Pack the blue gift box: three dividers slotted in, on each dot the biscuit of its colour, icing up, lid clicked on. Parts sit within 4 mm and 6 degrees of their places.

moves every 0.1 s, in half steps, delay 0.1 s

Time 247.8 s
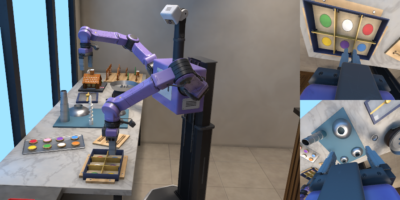C519 R400610728500600500532500595094e470572772 L466668554500600500501500600014e539571550

L610484375e629528458
L611488371e628536465
L612488372e624544472
L608488377e615550480
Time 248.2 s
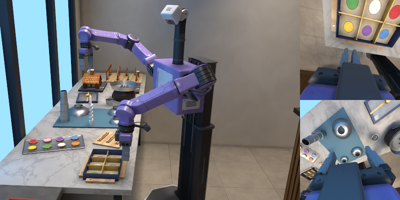C519 R401610728500600500532500595094e470572772 L484666534499600501501499600014e560576544

L594492394
L575494416
L546498447
L523498473
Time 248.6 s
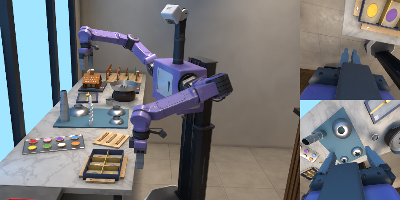C519 R401610728500600500532500595094e470572772 L497664519499600501502499600014e573583542

hold
hold
hold
hold
hold
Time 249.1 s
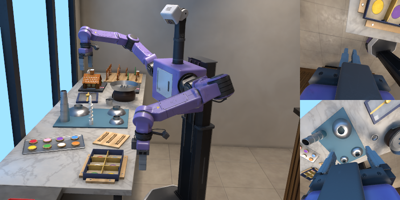C519 R401610728500600500532500595094e470572772 L498664517500600500501500600014e574583542

hold
B500500496
B500500487
B501500476
R500500503 L499500502 B501500465
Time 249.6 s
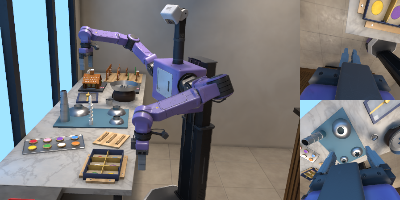C519 R402610731500600500534500594094e473572775 L495664518500600500503500600014e570583542

B501500457
L496500502 B501500449
R502500504 B502500441
B502500433
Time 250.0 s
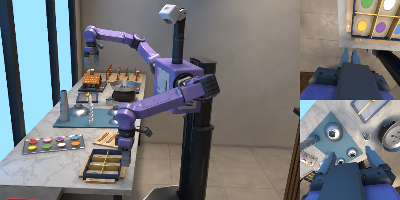C519 R410610749500600500545500589094e487572785 L475664527500600500516500599014e550583540

B502500427
L499498502 B502500422
L499498502 B502500417
L499500502500502500500 B502500414
